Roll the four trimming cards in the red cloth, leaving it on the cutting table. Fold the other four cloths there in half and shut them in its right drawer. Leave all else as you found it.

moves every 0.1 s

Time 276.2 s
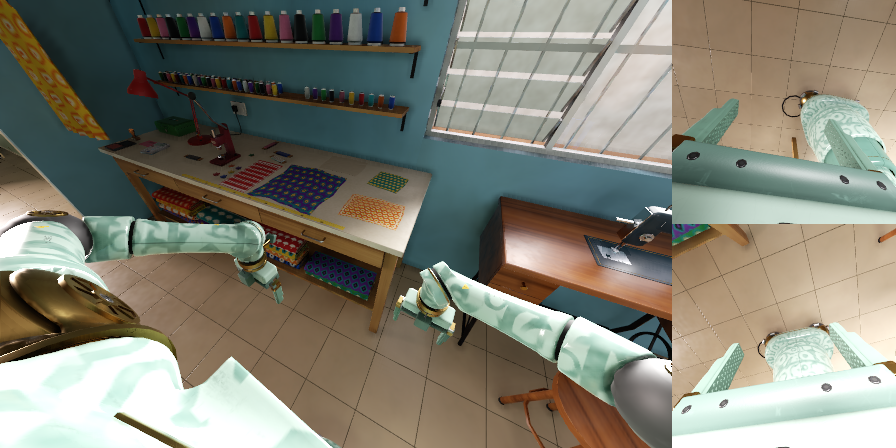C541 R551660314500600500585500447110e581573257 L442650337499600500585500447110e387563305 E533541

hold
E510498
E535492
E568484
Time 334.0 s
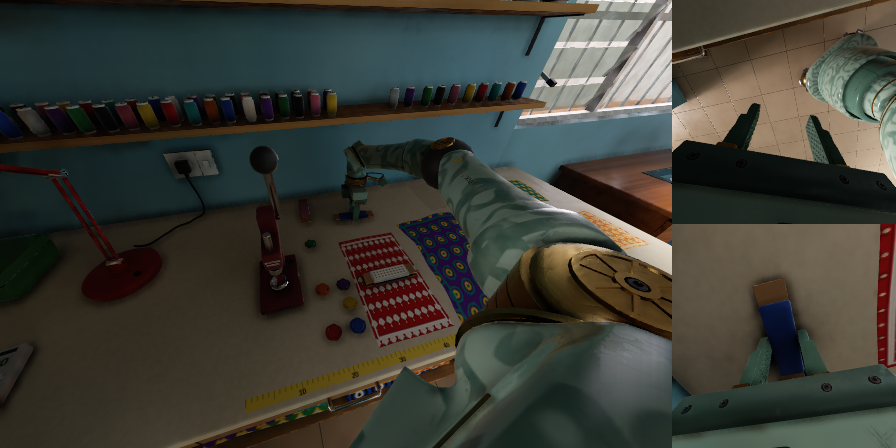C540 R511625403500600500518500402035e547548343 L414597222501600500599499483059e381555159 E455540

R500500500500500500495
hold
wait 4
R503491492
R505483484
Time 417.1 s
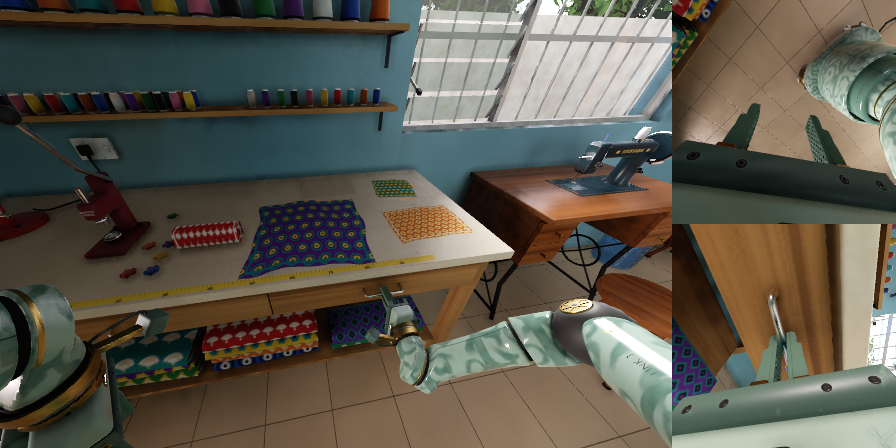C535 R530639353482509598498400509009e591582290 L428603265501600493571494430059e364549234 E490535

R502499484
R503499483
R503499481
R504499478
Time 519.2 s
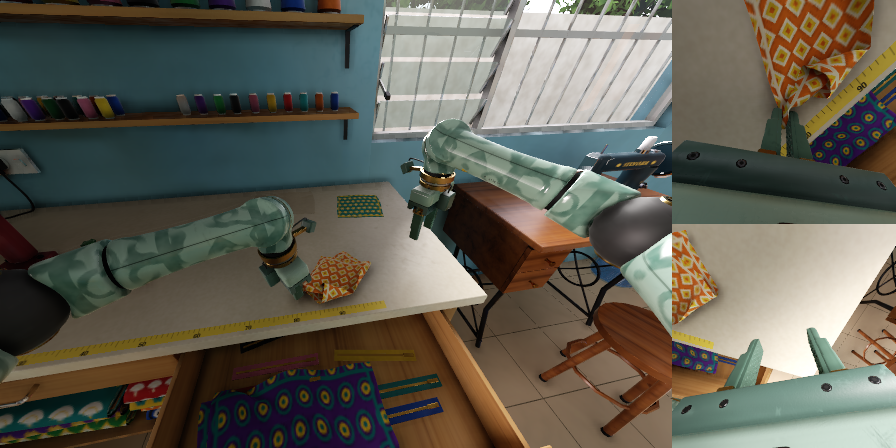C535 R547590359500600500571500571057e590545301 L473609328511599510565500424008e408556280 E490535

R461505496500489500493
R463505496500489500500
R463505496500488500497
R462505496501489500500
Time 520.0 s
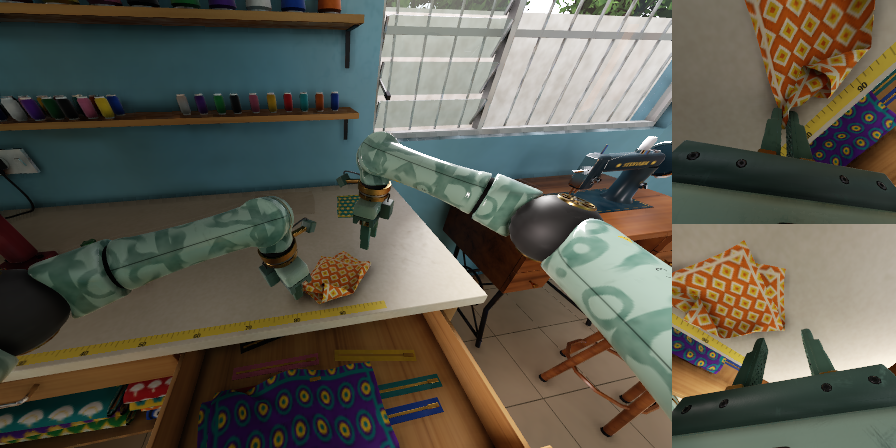C535 R516594356500600500544500590044e568548308 L473609328511599510565500424008e408556280 E490535

R493501499
R500499499
hold
hold
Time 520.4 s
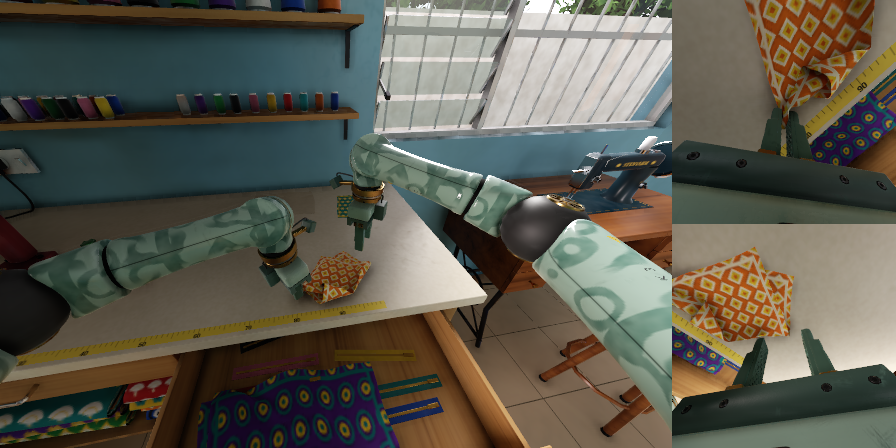C535 R512595355500600500541500591044e566548308 L473609328511599510565500424008e408556280 E490535

hold
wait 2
R493502501502506502497 L500500499502500498500
R487505502503511503496 L500500499504500495500
R484506502503513504500 L499500500505500494500
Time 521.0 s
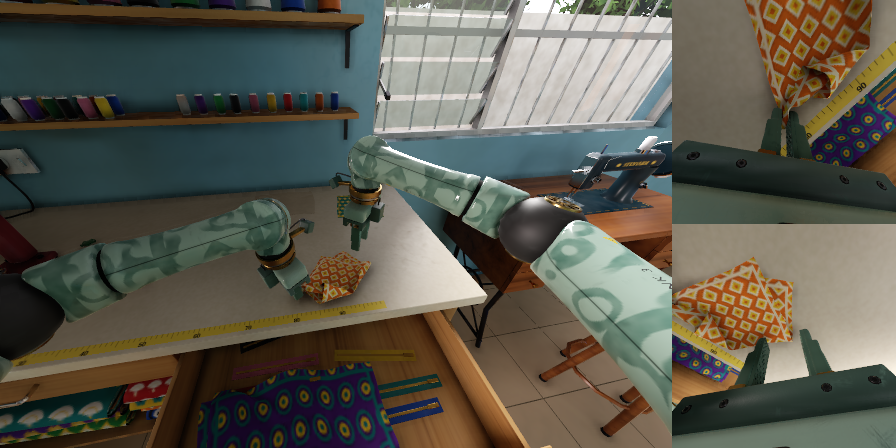C535 R509596356498600502548499588040e565549308 L473609328514598512565500424008e406557279 E490535

R484505502503513504500 L499499500505501495500
R484506502504513503500 L500499499504501495500
R484506502504513503496 L500500499504500494500
R484506502503513504500 L500500499505500494500
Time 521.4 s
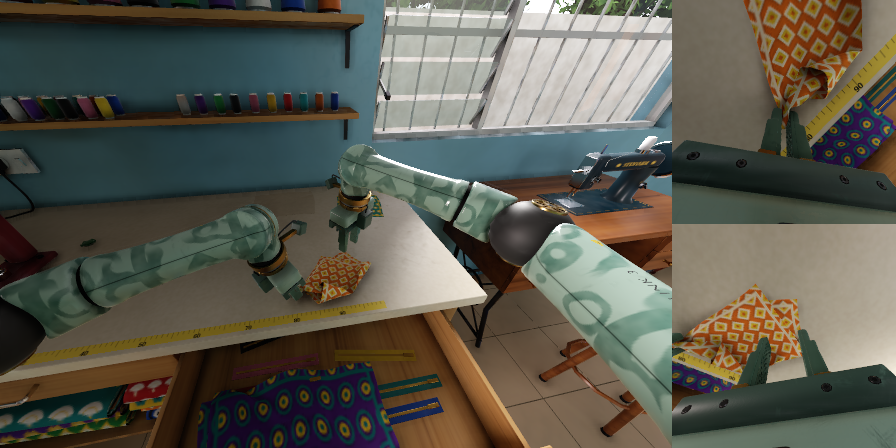C535 R503599357495600507563498578036e563550308 L473609328521596518565500424008e401561276 E490535

R484505503503513504500 L499499499505500495500
R484505503504513504500 L500499499505500495500
R485505502504513504496 L500499499505500494500
R485506502503513503500 L500499499504500494500
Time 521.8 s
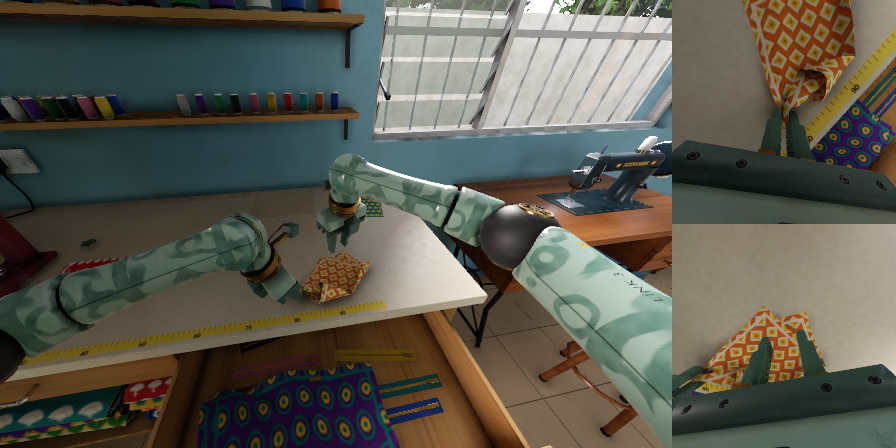C535 R496602358491598515579498561032e560552308 L473609327530592526565500424008e397565272 E490535

R484506502503513503500 L499499500504500495500
R484506503504513504500 L499499499505500495500
R486505502504512504500 L500499499505500495500
R492502501502507502500 L500499499
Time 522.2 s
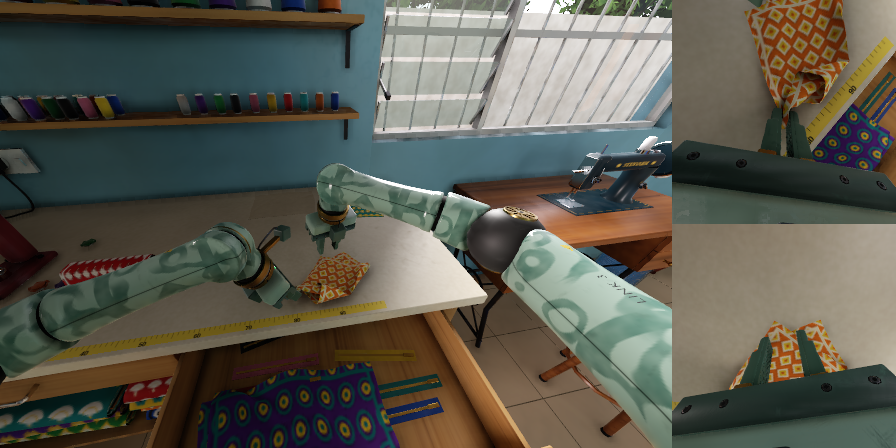C535 R489604359489597521589500545032e556553308 L473609327537587532565500424008e393568269 E490535

R497500500501502501497 L500499500501500499500
hold
R501499499500500500500
hold
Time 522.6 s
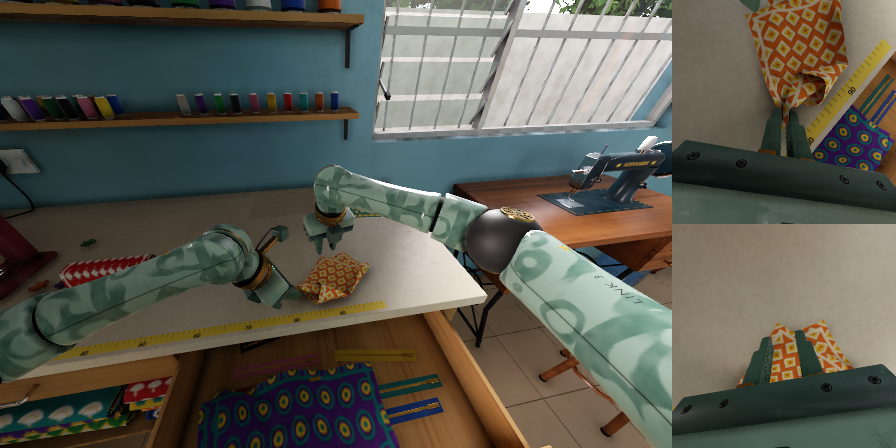C535 R488605360489597522590500543029e555553308 L473609328538587533565500424008e393568268 E490535

hold
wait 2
R499505500
R498510500
R497511500
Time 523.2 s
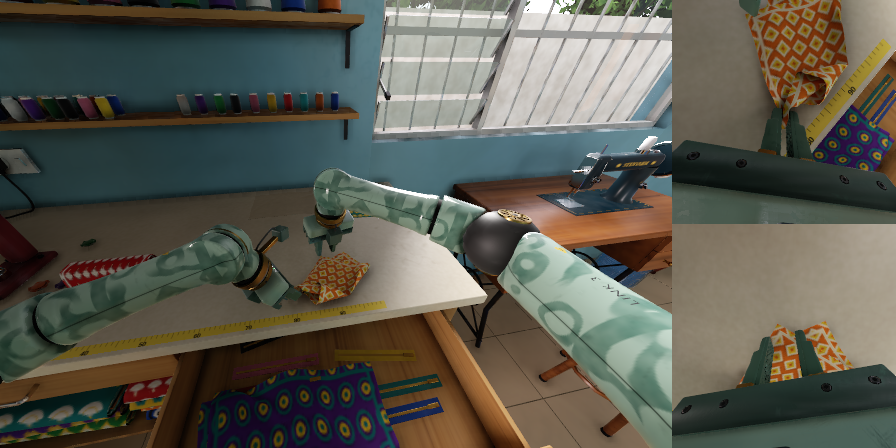C535 R488607360489597522590500543029e555554308 L473609327538587533565500424008e393568268 E490535

R497511500
R497512500500500499500
R498511500
R499506500
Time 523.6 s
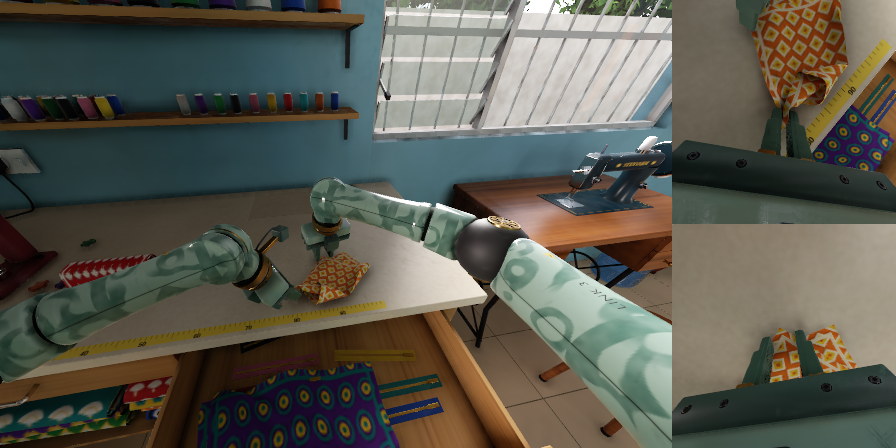C535 R487611360490597522590500543029e552557308 L473609327538587533565500424008e393568268 E490535

hold
hold
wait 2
R500500499
R500501500
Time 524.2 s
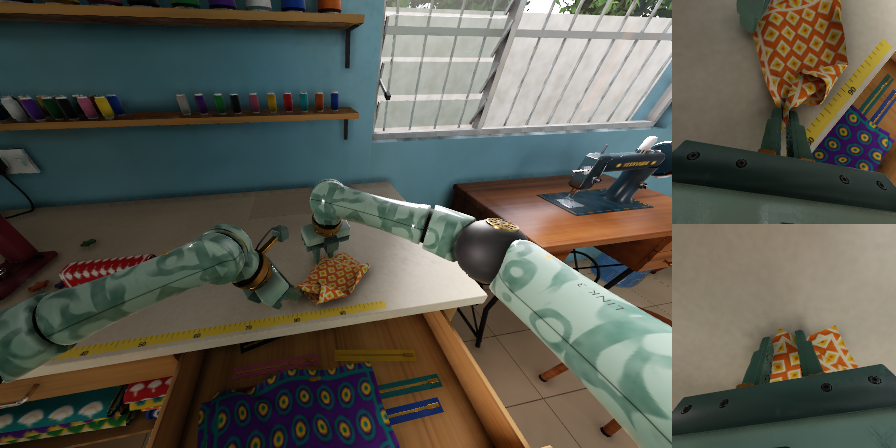C535 R486613360490597522590500543029e552557307 L473609327538587533565500424008e393568268 E490535

R500502500
R500502500
R500502500500500500497
R499502500
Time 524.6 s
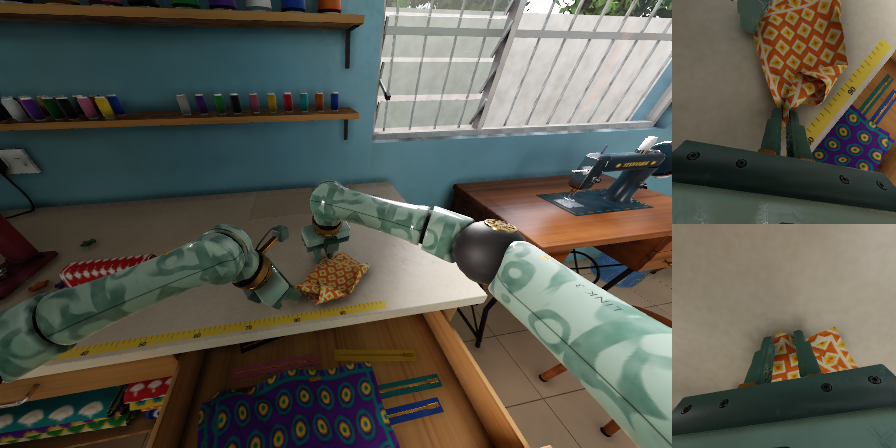C535 R486614360490597522590499543026e552558308 L473609328538587533565500424008e393568269 E490535

hold
hold
R500503500500500500495
hold
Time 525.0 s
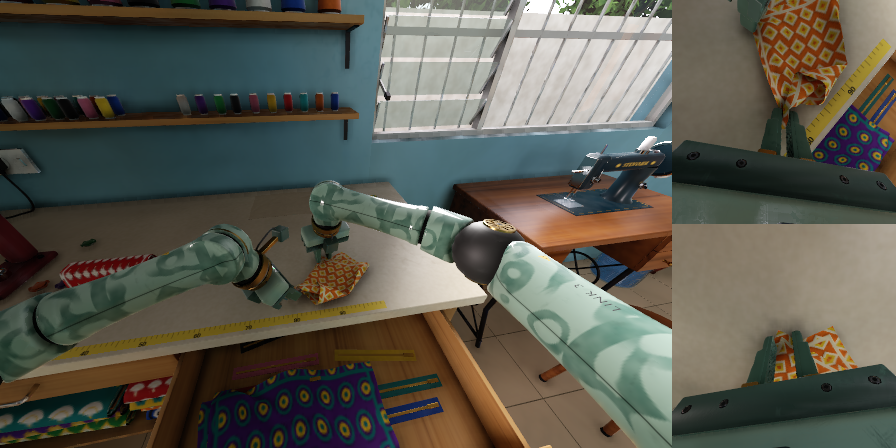C535 R486614361490597522590499543022e551558307 L473609328538587533565500424008e393568269 E490535

R500502499500500501497
hold
R500503500500500500495
hold
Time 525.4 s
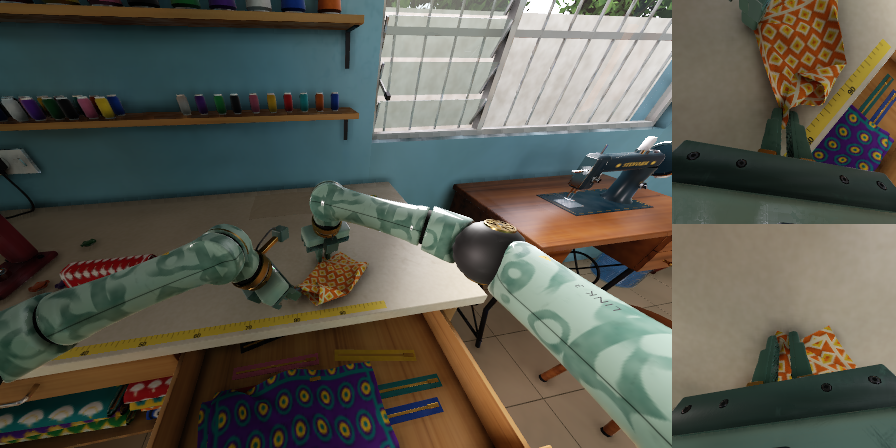C535 R486614361490597522590499543014e552558308 L473609328538587533565500424008e393568269 E490535

hold
R500502499
R500502499499500500495
hold
R500503500500500501497
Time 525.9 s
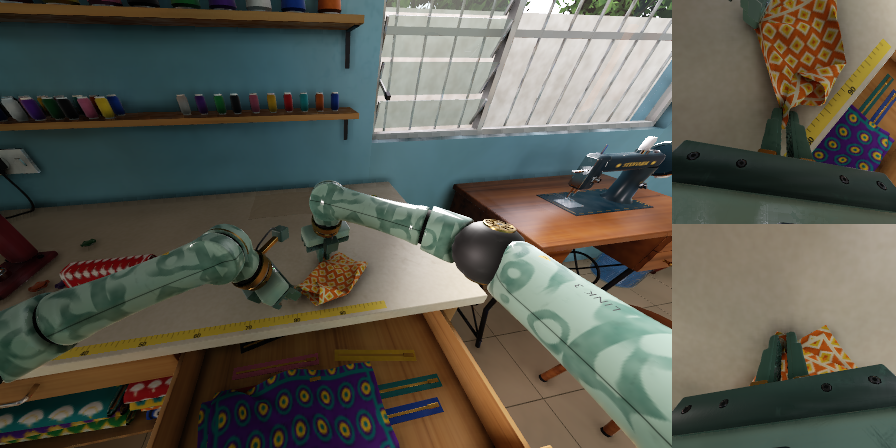C535 R486613360490597522590499543009e551558307 L473609328538587533565500424008e393568268 E490535

hold
R500502500500500500495
hold
hold
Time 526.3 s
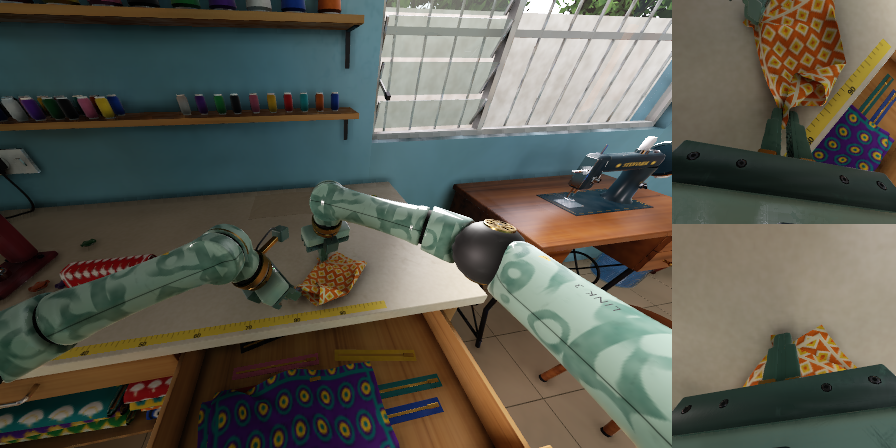C535 R486613361490597522590499543000e551558308 L473609328538587533565500424008e393568269 E490535

hold
hold
R500503499
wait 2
R500498499
R501495499
R501493499
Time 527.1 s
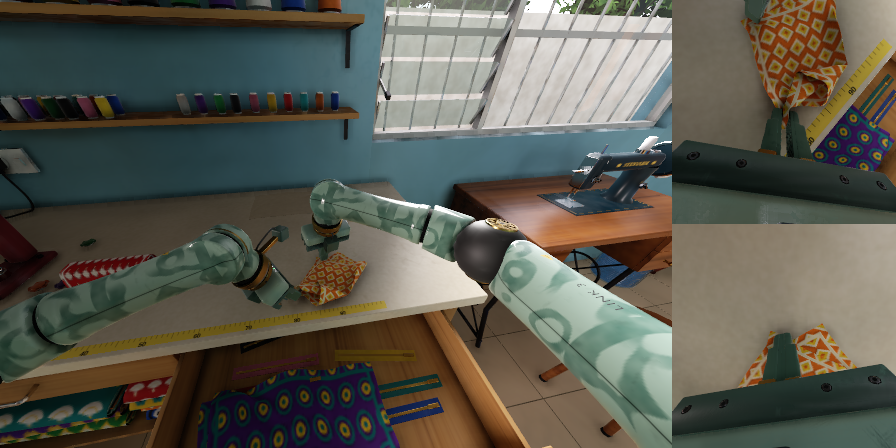C535 R486613360490597522590500543000e552557307 L473609327538587533565500424008e393568268 E490535

R501491498
R501490498
R500491499
R500495499 L500500499
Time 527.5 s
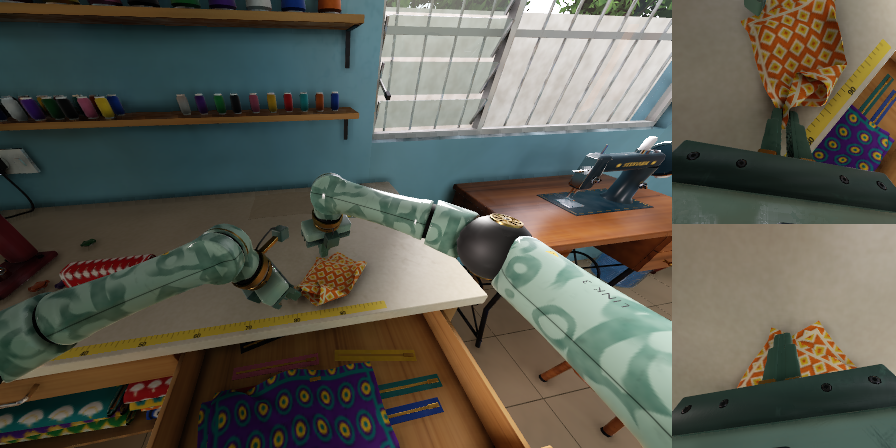C535 R487609360490597522590500543000e553556308 L473609327538587533565500424008e393568268 E490535

R500498499
hold
hold
R496503499
R491506499
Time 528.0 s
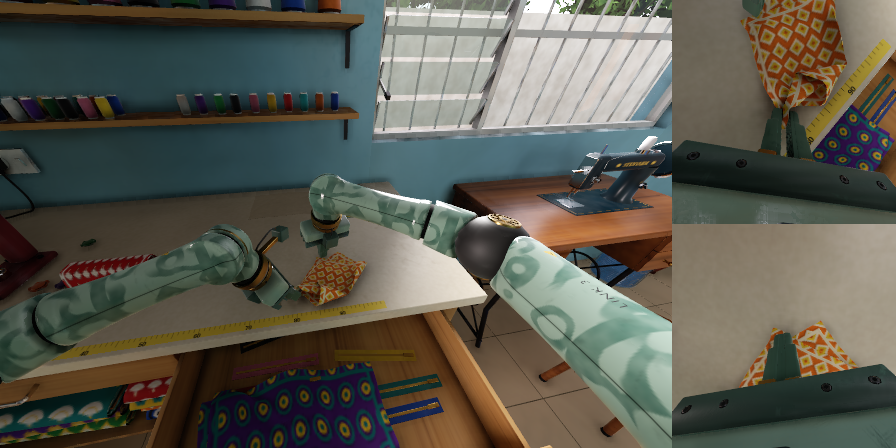C535 R485610360490597522590500543000e552556308 L473609327538587533565500424008e393568268 E490535

R490508500
R491507500
R494504499
R498501499
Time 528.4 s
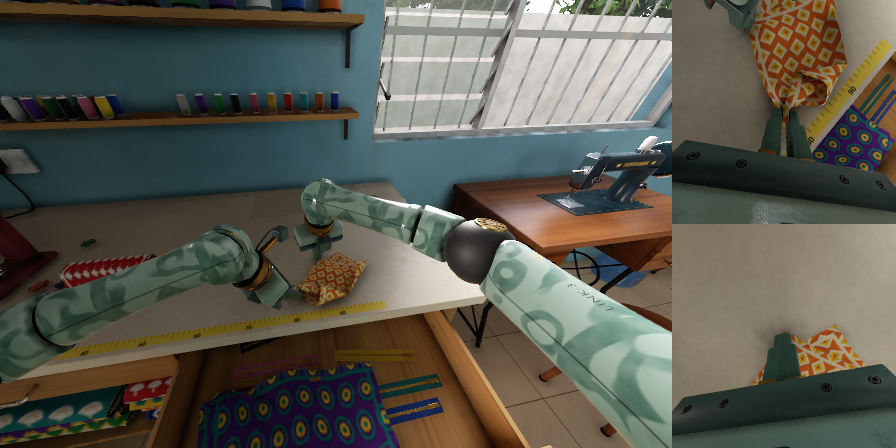C535 R482612360490597522590500543000e548557307 L473609327538587533565500424008e393568268 E490535

hold
hold
R501501500
R500502500
R500502500
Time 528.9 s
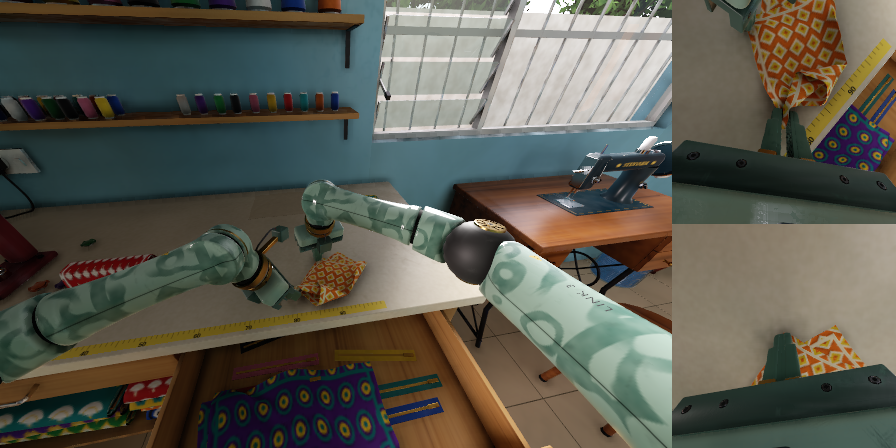C535 R482613360490597522590500543000e548558307 L473609327538587533565500424008e393568268 E490535

R500502499
R500503499
R500503499
R500499499
